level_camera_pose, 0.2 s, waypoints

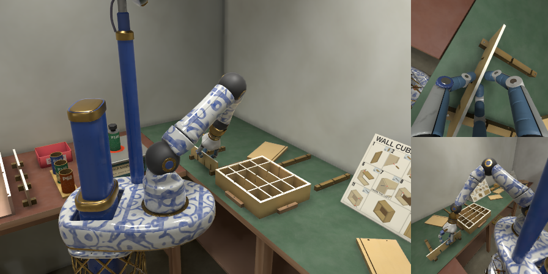R -9 777 1600, -28 84 47, 85 0 52, 20, tips 0 -16 147, 16 9 147, -16 9 147. Base. Camera 838, 0 40 92, 100 1 0
R498694650472584547585500552020t500500500i500500500m500500500 B500500500

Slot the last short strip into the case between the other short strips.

R498695650472584547585500552011t500504500i496497500m505497500
